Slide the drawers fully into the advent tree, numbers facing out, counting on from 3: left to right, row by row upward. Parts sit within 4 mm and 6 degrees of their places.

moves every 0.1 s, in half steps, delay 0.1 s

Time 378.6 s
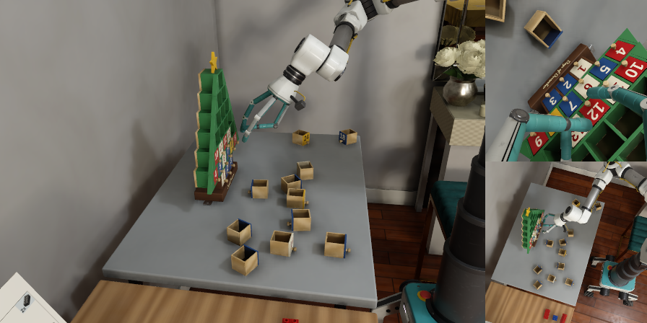C528 R498624523441581496419441494058t500530679i533519700m467519700e594545597

Re501528512
Re501528510
R502498498e499526510
Re499522508
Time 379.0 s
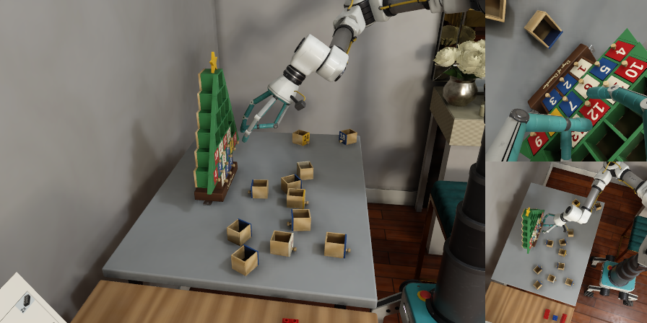C528 R498624523441581496419441494058t500530679i533519700m467519700e594550598

Re499520508
hold
R502500498e501514506
hold
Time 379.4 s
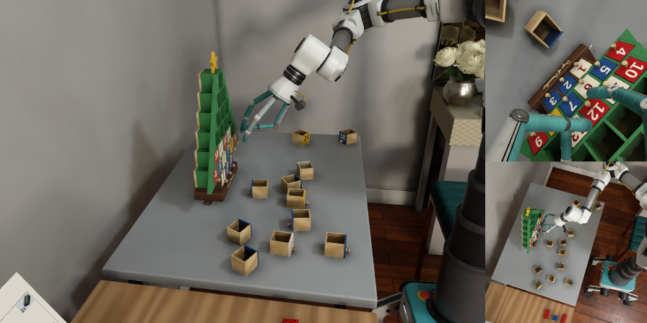C528 R498624523441581496419441494058t500530679i533519700m467519700e593553599

hold
hold
hold
R509502473500502498500
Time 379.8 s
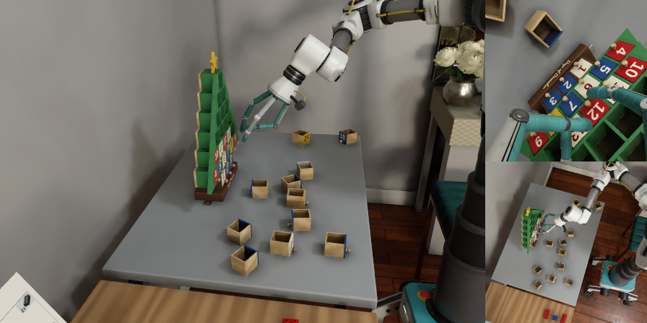C528 R498624523441581496419441494058t500530679i533519700m467519700e593554599

R517506443500506496500
R527512402498510496500
R534516373498516496500e429528421
R540520353499518494500
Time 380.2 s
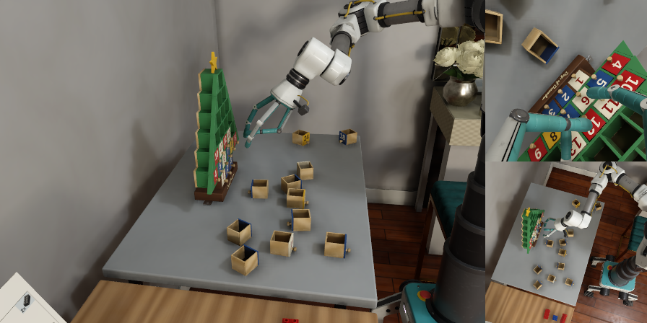C528 R501625514443582498418443498058t500530679i533519700m467519700e589556595

R543520347501518494500
R545524346501518494500e424538372
R545524348501518494500e432538365
R545526348500518496500e441538358
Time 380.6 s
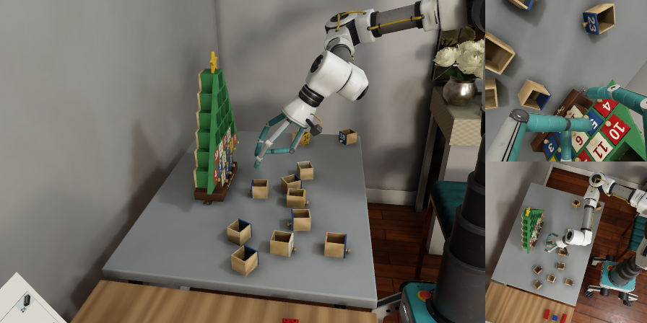C528 R507629489446584503416446506058t500530679i533519700m467519700e575562576

R545528348498518496500e452540353
R545530348498518496500e462540348
R544534349498518496500e475540343
R544540349500518496500e487542340
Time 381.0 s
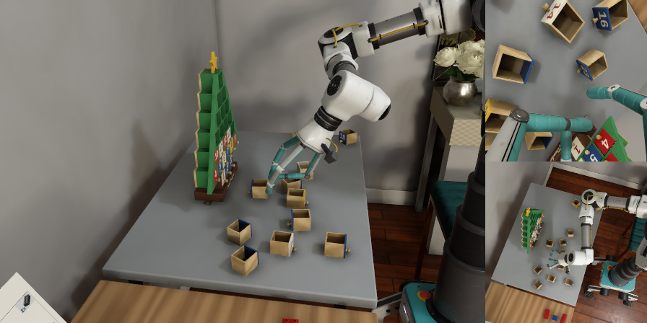C528 R514635465449585509416448516058t500530679i533519700m467519700e566568551

R542546357500518496500e499540345
R535550383500516498500e508536370
R524548416500512498500
R514534453500508500500
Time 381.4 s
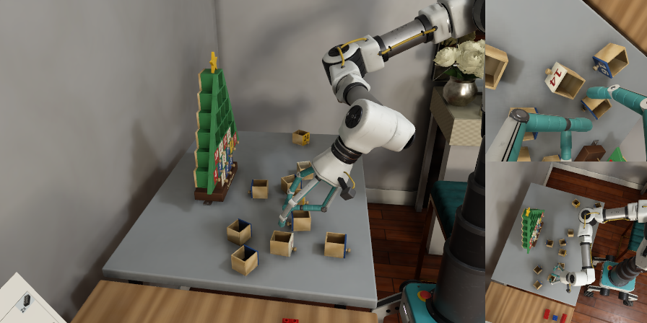C528 R521643443452587514417450524058t500530679i533519700m467519700e565575525

R508518479
hold
hold
hold
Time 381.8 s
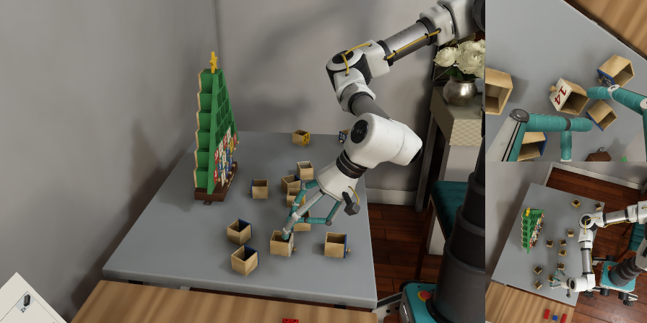C528 R522646439452587516417450526058t500530679i533519700m467519700e566577518

R500522500498498500500
R498544500
R498556502
R500548500
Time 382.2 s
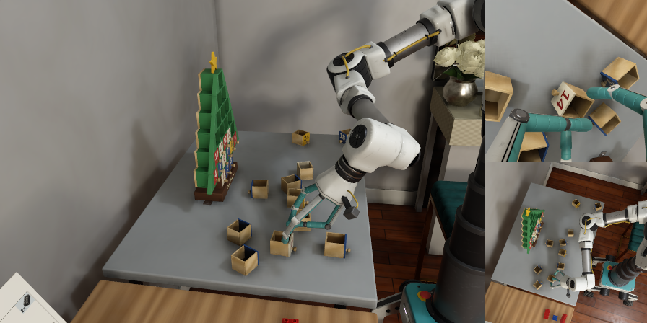C528 R522650439452587515417450526058t500530679i533519700m467519700e567579519

R502530498
hold
hold
hold
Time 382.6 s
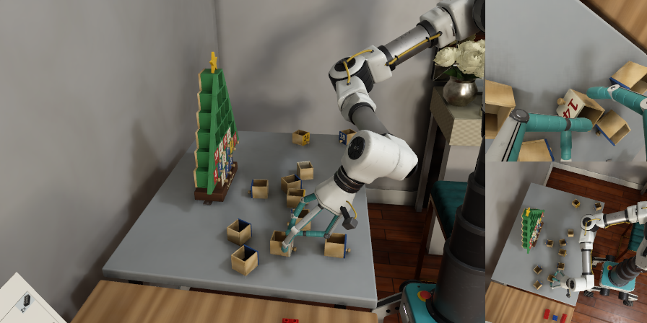C528 R522656439452587515417450526058t500530679i533519700m467519700e568582519

hold
Ri492495500m508495500
Ri493496501m507496501
Ri493496501m507496501
Ri493496500m507496500
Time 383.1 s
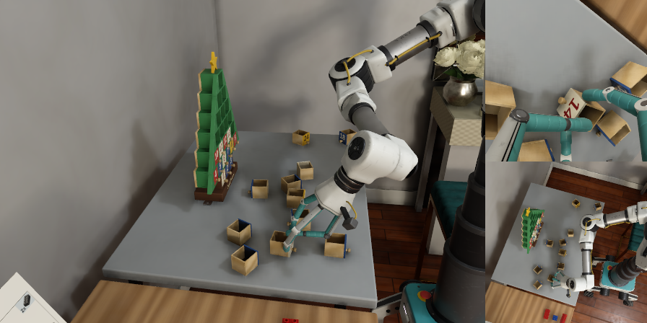C528 R522656439452587514417450526048t500530679i527515700m474515700e568582519

Ri491496499m508496499
Ri491496499m509496499
Ri491497499m508497499
Rm508498499
hold
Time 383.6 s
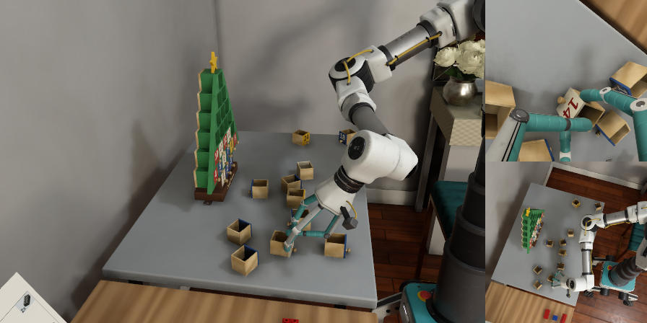C528 R522655439452587514417450526045t500530679i525513701m475513701e568582519

hold
R502478500e492486501
R502458502e487476507
R499436514502498502500
R499428534502496502500
R495424572502494504500
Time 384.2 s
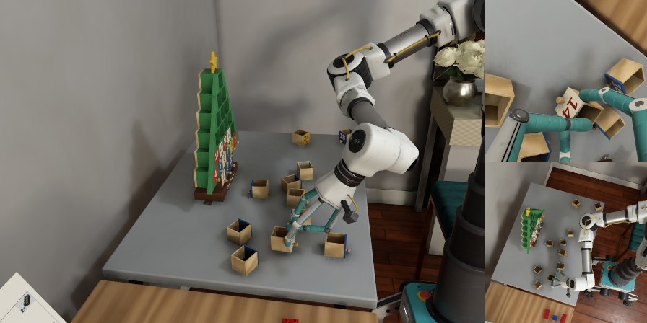C528 R522650440452587514417450525044t500530679i525512701m475513701e567579520

R491426612501492506500e488462623
R489430640501490506500e498458650
R488438654501490506500e511456664
R487446659501490506500e525456665
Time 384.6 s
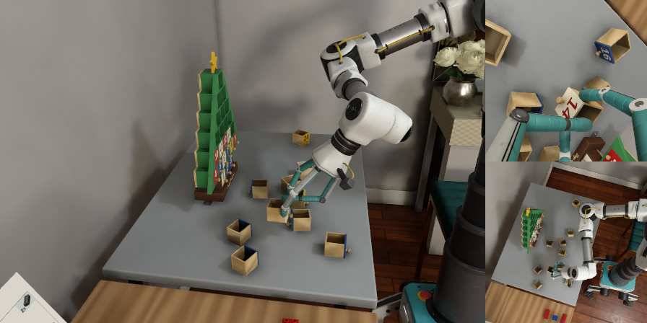C528 R520638455449585513418447521044t500530679i525512701m475513701e565573537

R485452661501492508500e539458664
R485458661503492508500e553458662
R483460661503492508500e568458657
R481464661503490506500e580458652
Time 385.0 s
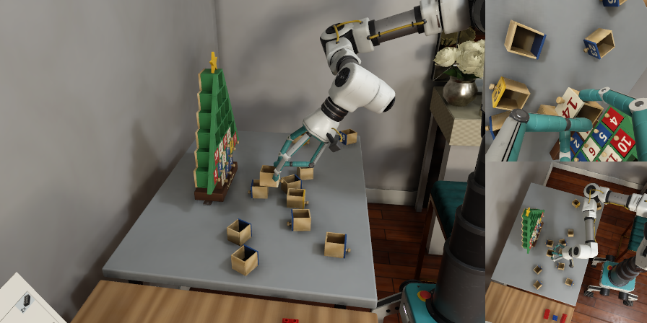C528 R517630482445583510419444517044t500530679i525512701m475513701e570566565

R477466661503490506500e593458647
R473472660503492506500e602460636
R469474660503492508500e611460627
R463480659503492508500e612462611
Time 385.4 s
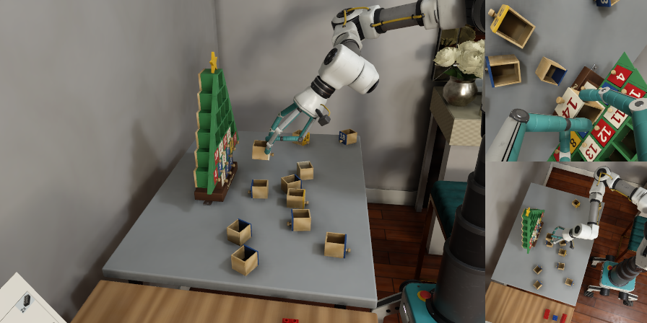C528 R513625509441580508420441511044t500530679i525512701m475513701e584560589

R457486655503492508500e608466595
R454494628503492506500
R455502594501494506500
R467502553502496504500
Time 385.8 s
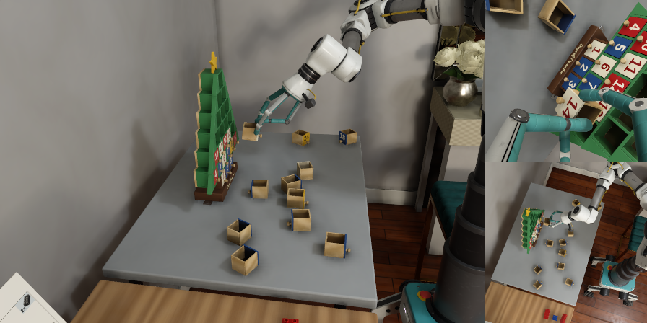C528 R506623535437578506423437507044t500530679i525512701m475513701e601554605

hold
R495498506
hold
hold
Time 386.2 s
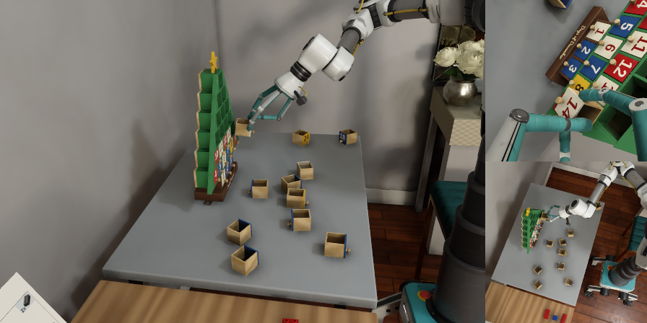C528 R501623542436577505424436505044t500530679i525512701m475513701e604553607

hold
R495506506498498502500
R491514511498498504500
R489516513498498504500
R493514509
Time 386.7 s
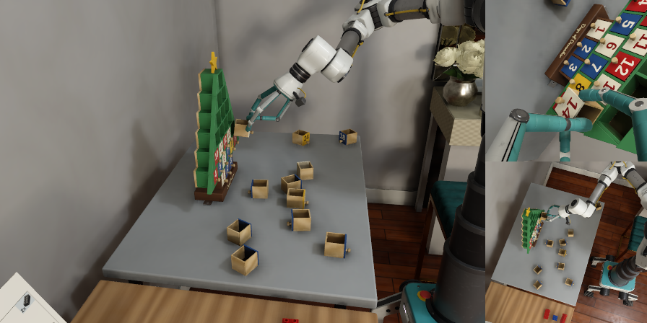C528 R500625543435576504424435505044t500530679i525512701m475513701e605554608

R495508506
R497504506
R494498503498504496500
R486492499497508492500
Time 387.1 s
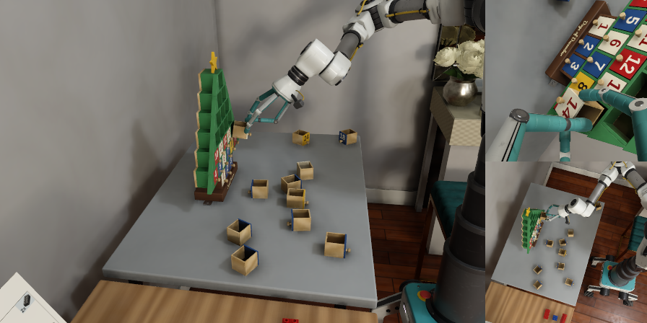C528 R499626544435576503425435505044t500530679i525512701m475513701e606555608

R477484492496516484500
R469482489496520478500
R463482488496520478500
R461484492498516484500
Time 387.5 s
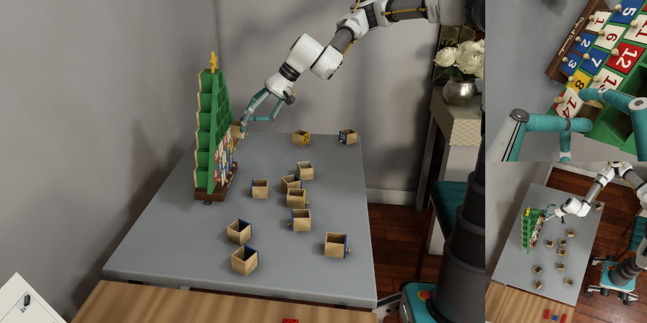C528 R494625544444582507419443515044t500530679i525511701m475513701e598552603

R472490495499510490500
hold
hold
hold
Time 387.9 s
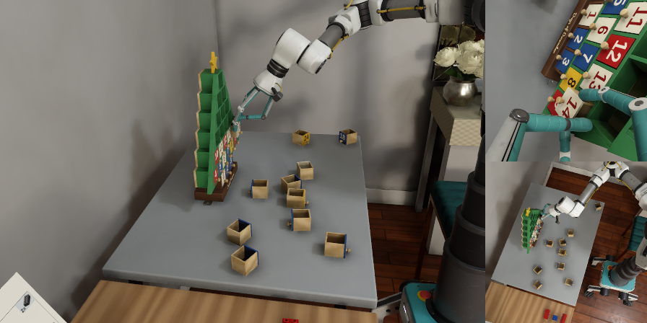C528 R491624544448585509417447519044t500530679i525511701m475513701e594551600

hold
Ri508505500m492505500
hold
Ri509504500m491505500
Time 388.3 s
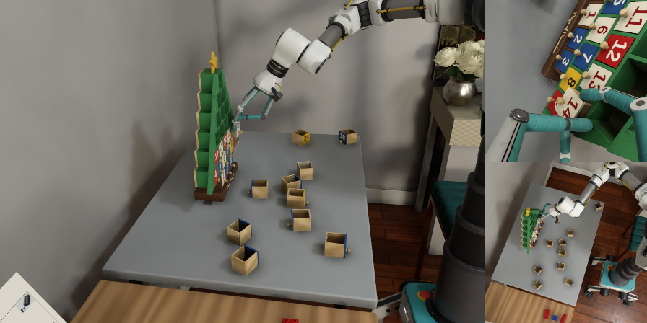C528 R491624544448585509417447519050t500530679i529514701m472515701e594551600

Ri505504499m495503499
Ri501503499m499501499
Ri499502499m501500499
Ri498500499m502500499
Ri499500499
hold
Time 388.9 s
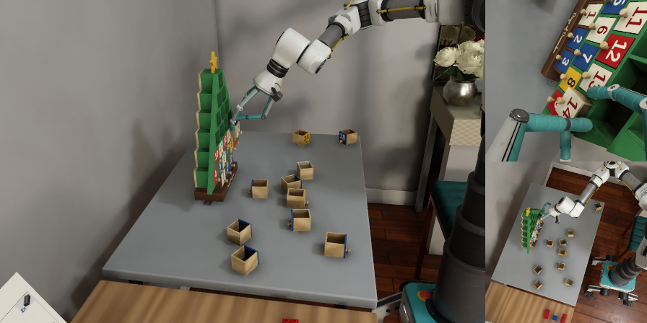C528 R491624544448585509417447519057t500530679i533518699m467518700e594551600

hold
R525502494504488502500e519492516
R547504490506478505500e536494527
R552504479505468507500
R541502470503462508500
R518502463501466508500
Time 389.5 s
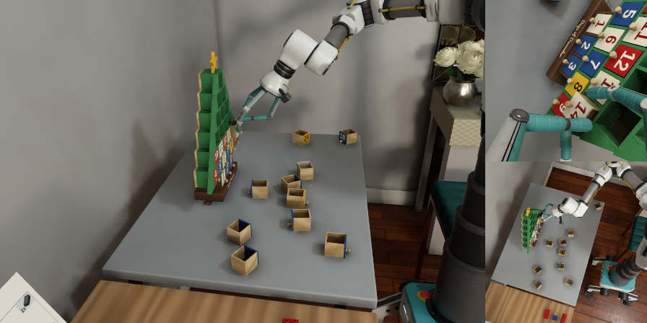C528 R496625542445584506417445509057t500530679i533518699m467518700e598550603

R499504464499472506500
R484502474500484504500
R477500488500492502500
R472498497
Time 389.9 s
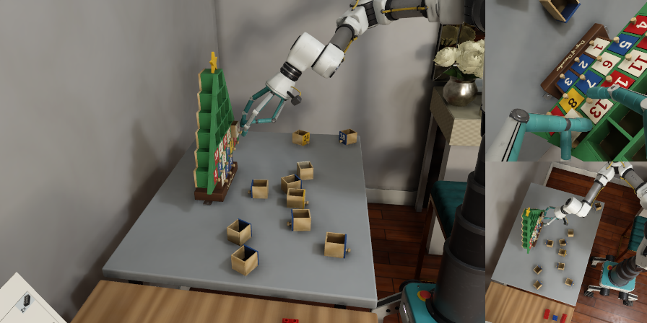C528 R497625536442581497419442495057t500530679i533519699m467518700e600551605

R472498503
R476498502
R482498502
hold
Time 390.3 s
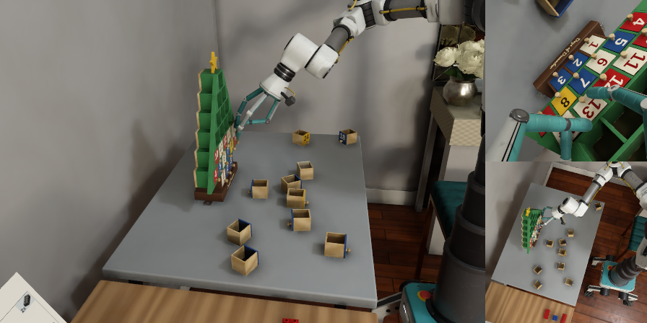C528 R492625536442581496419442494057t500530679i533519699m467518700e598551603

hold
Rm498503500
Rm497504500
Rm496506501
Rm495508501
R515496493500496500500m495509501
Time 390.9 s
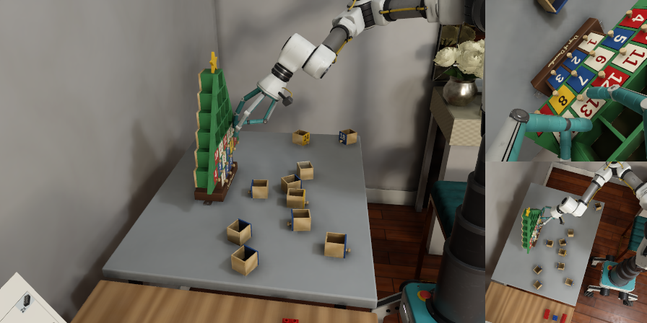C528 R491626537442581496419442495057t500530679i533519699m468518699e597551603

R538496485502492498500m494509501
R573500471502486496500m495508501e528494521
R609512448503482492500m500499500e534500523
R631524430503478492500m503494500e532504521
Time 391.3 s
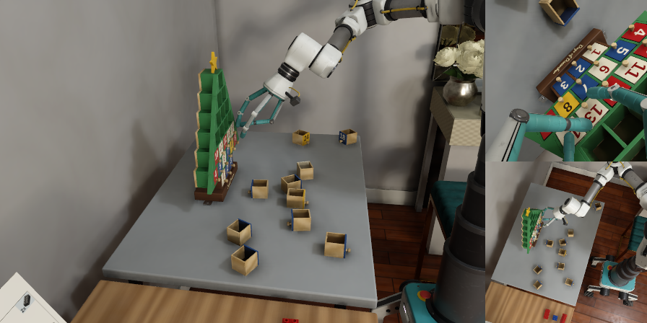C528 R498626534443582494419443490063t500530679i533519699m463527700e599551604

R640538419503474490500m504493499
R636552416501474490500
R630566416501474490500
R611574426501476492500
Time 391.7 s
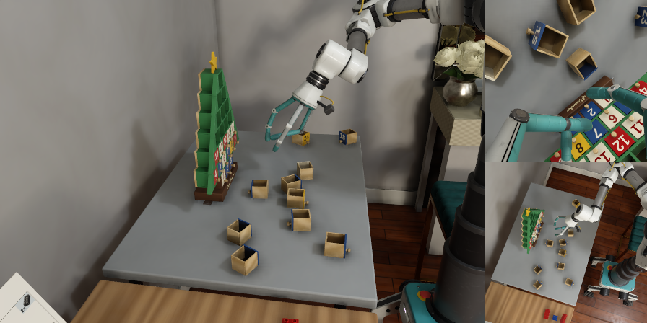C528 R521633521448585487418447478058t500530679i533519699m467519699e603554607

R582574443501478494500
R550560464500484496500e504524496
R524536482e504512498
R511516491500496498500
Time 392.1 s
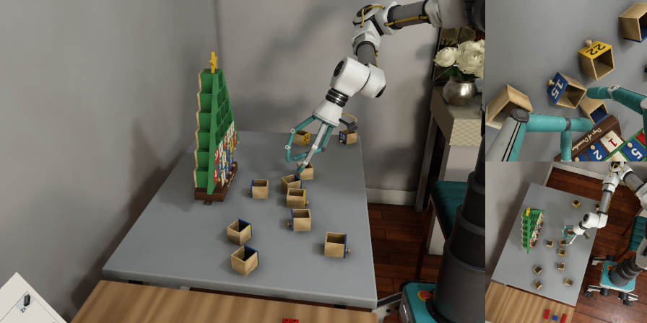C528 R534644512453586482420449468058t500530679i533519699m467519699e604561605

hold
hold
hold
R500522498
R500546498
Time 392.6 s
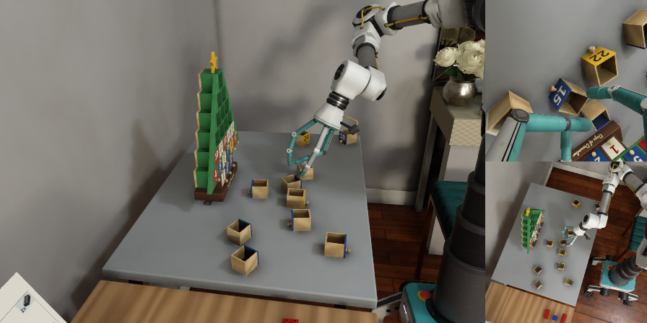C528 R535646511454587481420450468058t500530679i533519699m467519699e604562605

R500556498
R500548500
R502528498
R502514498
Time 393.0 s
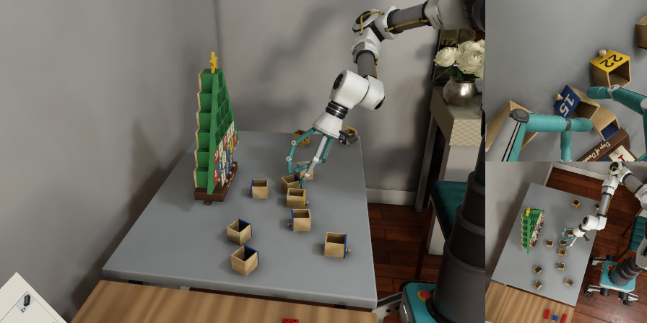C528 R534654512454587482420450468058t500530679i533519699m467519699e604567604

hold
hold
hold
Ri492496500m507496500
Ri494497501m506497501
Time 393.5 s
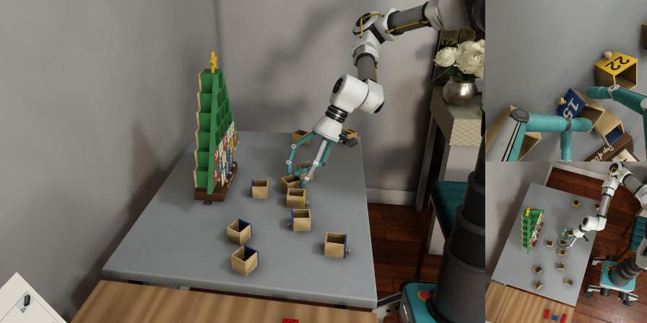C528 R534656512454587482420450468058t500530679i533519699m467519699e604567604

Ri494497501m506497501
R502498498i493496501m506496501
Ri492496500m507496500
Ri491495499m508495500
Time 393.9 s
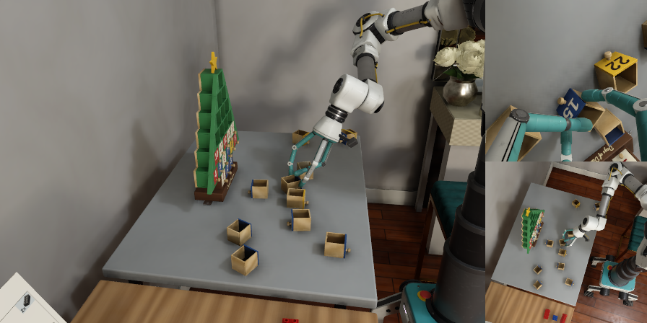C528 R534656512454587481420450468047t500530679i526514701m474515701e604567604

Ri491496498m509496499
hold
Rm509498499
Ri491498499
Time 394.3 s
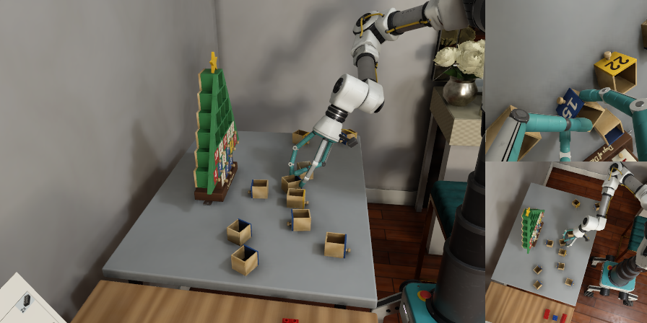C528 R534655512454587481420450468045t500530679i525512701m474513701e605567604

hold
hold
R502478498
R500456496e501476510
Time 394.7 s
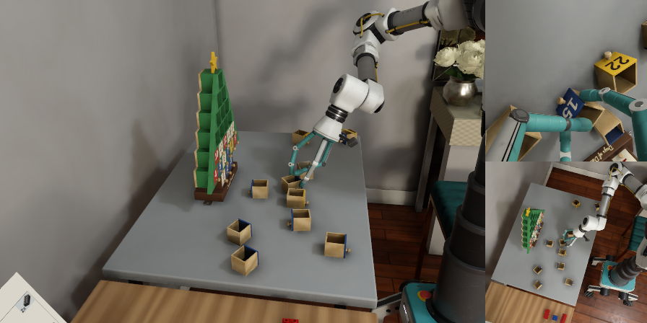C528 R534655512454587481420450468045t500530679i525513702m474513702e605567604

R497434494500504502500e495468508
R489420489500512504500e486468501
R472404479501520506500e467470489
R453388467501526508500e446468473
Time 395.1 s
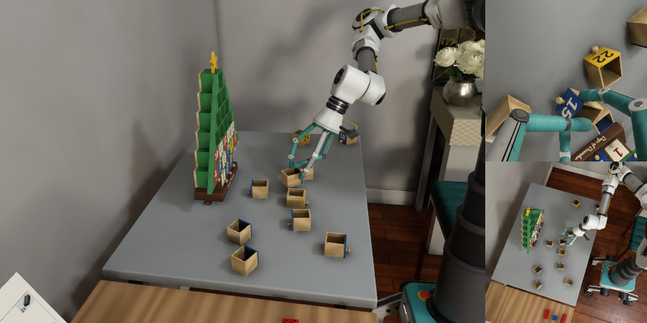C528 R534647511453586482419449470044t500530679i524512702m474513702e604563604

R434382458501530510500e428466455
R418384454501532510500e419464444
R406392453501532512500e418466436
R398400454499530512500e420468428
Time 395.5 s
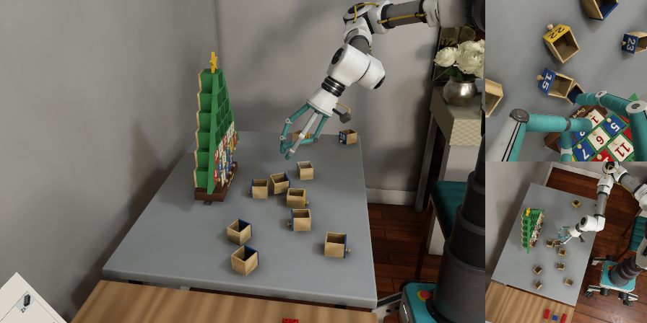C528 R523629506446584491418445482035t500530679i517511700m482511701e592558598

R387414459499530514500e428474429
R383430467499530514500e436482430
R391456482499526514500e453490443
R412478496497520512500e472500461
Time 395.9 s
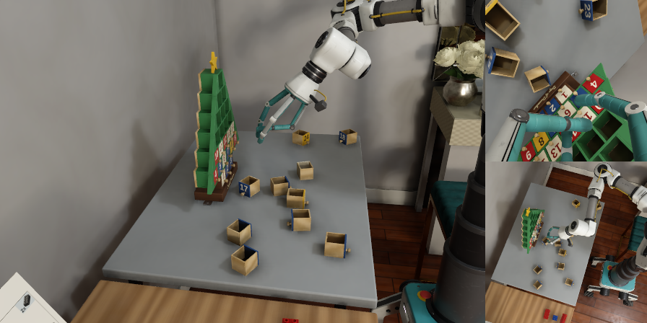C528 R502613500439579501421439498033t500530679i516511700m483511701e577553582

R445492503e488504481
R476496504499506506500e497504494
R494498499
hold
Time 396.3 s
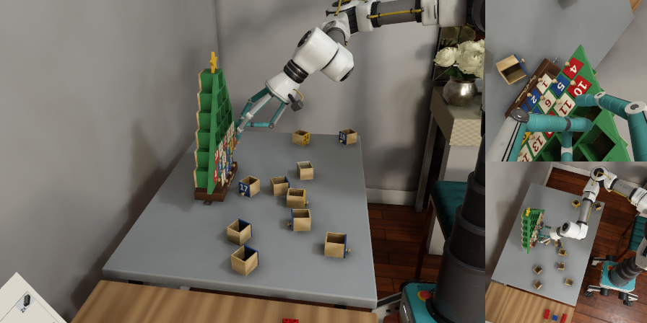C528 R493611500436577505423436505033t500530679i516511700m483511701e575553580

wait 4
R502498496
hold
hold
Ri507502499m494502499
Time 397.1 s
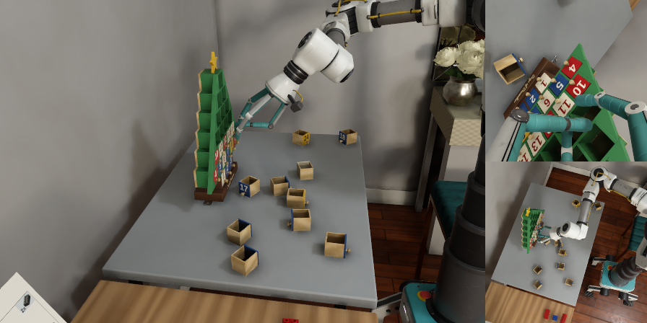C528 R492612500436576505424436505033t500530679i516511700m483511701e575553580

hold
Ri507503500m493503499
Ri508505500m493504500
Ri508505500m492505500
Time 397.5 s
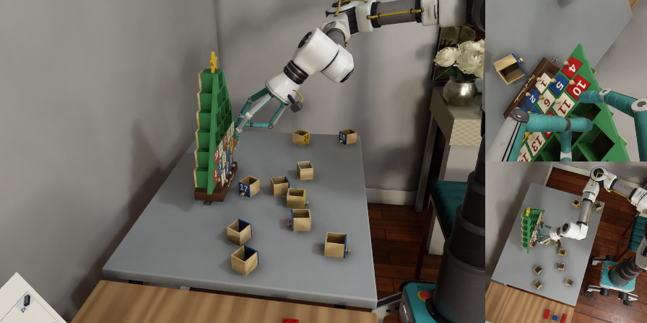C528 R492612500436576505424436505046t500530679i525514700m475515699e575553580

Ri508505500m493504500
hold
hold
hold
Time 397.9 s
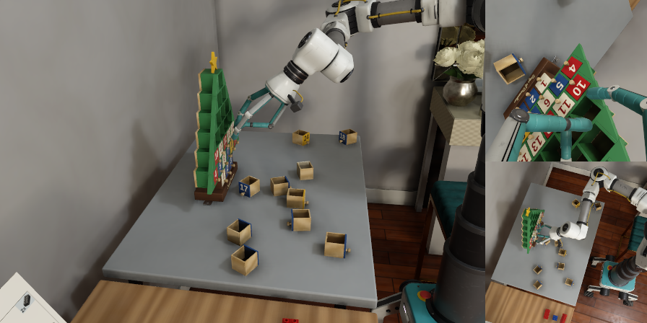C528 R493612500436576505424436505057t500530679i533519700m468519700e575553580

R520512502500496498500
R541528508501492494500
R571554517501488490500
R592570523501484486500e549526555
R604584526499482486500e558528562
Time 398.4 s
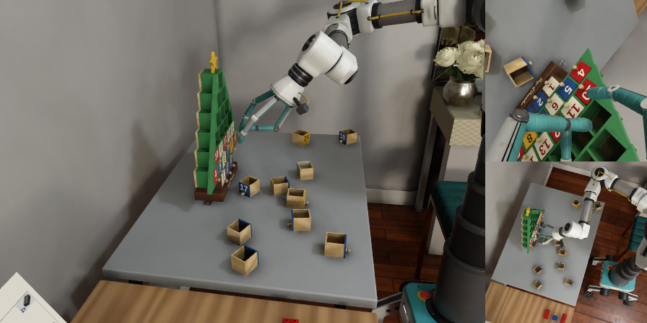C528 R498616501438578503422438502057t500530679i533519700m468519700e578555583

R608590528500480484500
R606598526500480484500
R598600523500480484500
R577592517499482488500
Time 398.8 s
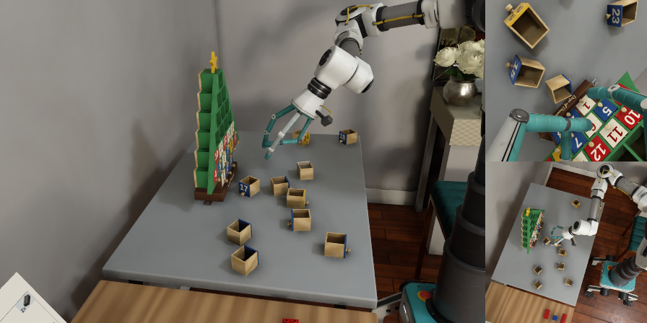C528 R515631506444583497417444493057t500530679i533519700m468519700e587560592

R553576513499484490500e540520526
R530548505
hold
R504508498
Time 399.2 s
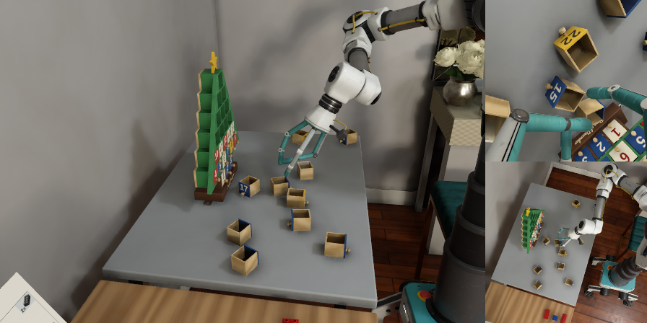C528 R526645508450586491415450485057t500530679i533519700m468519700e595565597

hold
hold
hold
R502496498
R502500498
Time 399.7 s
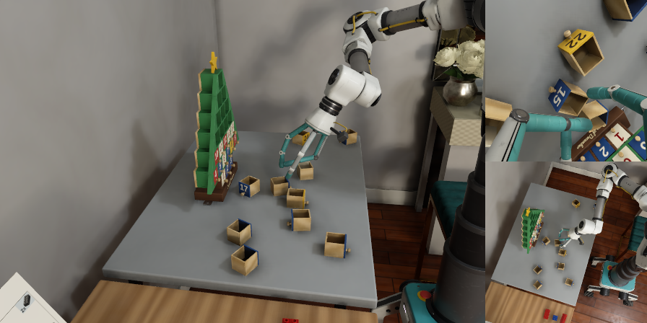C528 R526646508451587491415450485057t500530679i533519700m468519700e595565597

R500522498
R500544500502498500500
R500554500
R502546498
